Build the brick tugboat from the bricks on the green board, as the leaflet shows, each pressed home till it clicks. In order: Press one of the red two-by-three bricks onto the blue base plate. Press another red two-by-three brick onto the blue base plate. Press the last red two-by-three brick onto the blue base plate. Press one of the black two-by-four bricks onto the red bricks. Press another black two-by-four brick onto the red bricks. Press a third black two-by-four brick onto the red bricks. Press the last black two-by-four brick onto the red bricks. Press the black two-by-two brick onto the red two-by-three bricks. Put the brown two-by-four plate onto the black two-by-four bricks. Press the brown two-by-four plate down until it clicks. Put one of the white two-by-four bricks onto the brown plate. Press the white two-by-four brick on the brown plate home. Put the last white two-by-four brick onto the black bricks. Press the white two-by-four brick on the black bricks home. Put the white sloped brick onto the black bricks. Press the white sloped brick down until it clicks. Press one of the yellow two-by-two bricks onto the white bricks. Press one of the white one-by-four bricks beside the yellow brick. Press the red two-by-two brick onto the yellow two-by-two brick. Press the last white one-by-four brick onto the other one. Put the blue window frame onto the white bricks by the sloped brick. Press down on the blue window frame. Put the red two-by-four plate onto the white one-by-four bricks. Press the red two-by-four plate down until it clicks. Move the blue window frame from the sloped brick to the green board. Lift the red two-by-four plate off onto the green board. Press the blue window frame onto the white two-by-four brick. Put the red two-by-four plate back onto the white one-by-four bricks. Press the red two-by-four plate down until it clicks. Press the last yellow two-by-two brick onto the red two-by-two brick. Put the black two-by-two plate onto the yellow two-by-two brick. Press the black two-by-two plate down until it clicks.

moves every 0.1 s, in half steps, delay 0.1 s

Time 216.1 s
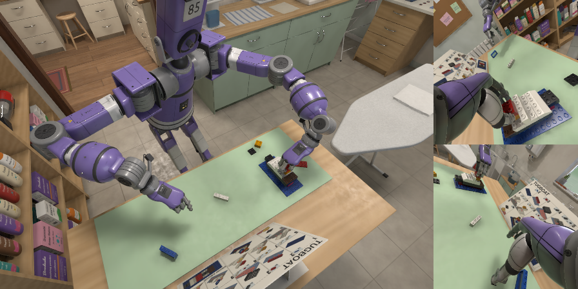C552 R459683324500600500594500467060t515496625i515599626m506543574r490540566e366628356 L567690366500600500584500555025t516476624i524436625m506435625r490457555e562628442

L500504500
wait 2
R514494505 Lt501484497i499508498m500507498
R530494513 L500502500t499500500i500501500m500501500
R551510525 Lt500501500i500499500m500499500
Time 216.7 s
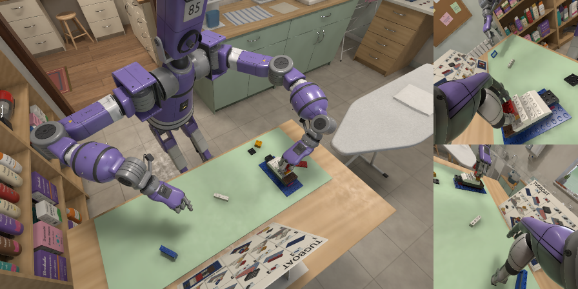C552 R460682325500600500594500467060t515496625i515599626m506543574r490540566e368628355 L567690366500600500584500555026t516477624i524436625m506435625r490457555e562628442

R568528533 L502500500t500501500i500498500m500498500
R579540539 Lt500501500i500498500m500498500
R583542540 L500494500t500502500i500498500m500497500
R586546543 L500476500t500506500i500490500m500492500r500502504
